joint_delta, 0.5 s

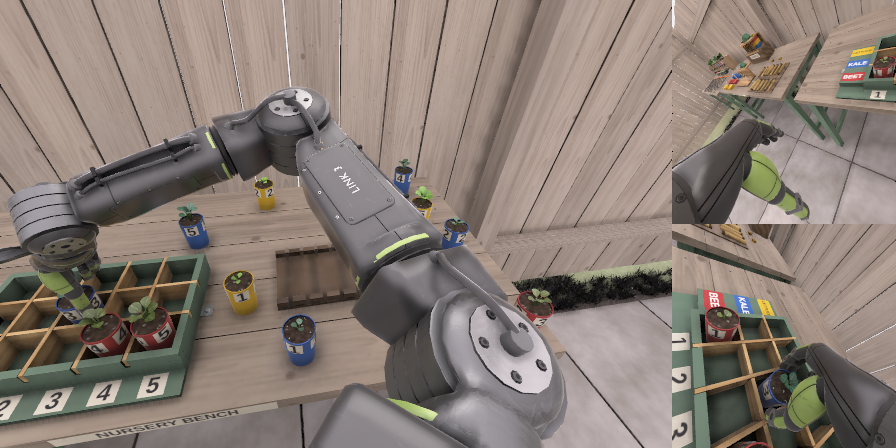R joints 108 32 -112 95 69 -60 78, 584 -119 892, 1 7 -100, 100 -8 1, 60, tips 16 9 125, 23 85 126, 5 84 126, -10 40 66, -22 39 60. L joints 118 72 -89 114 82 -86 46, 452 329 1038, 1 -1 -100, -100 -9 -1, 96, tips 15 12 123, 21 -106 124, 4 -106 125, -13 -107 122, -28 -104 102. Torso joints 304. Base. Head -59 38. Camera 67 -73 1286, 41 -68 -61, -85 -52 0

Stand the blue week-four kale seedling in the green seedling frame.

R546505508495553480464507t500497500i501504500m501504500r500500500l501500500 L502499501499501498500500 T499 B500500500
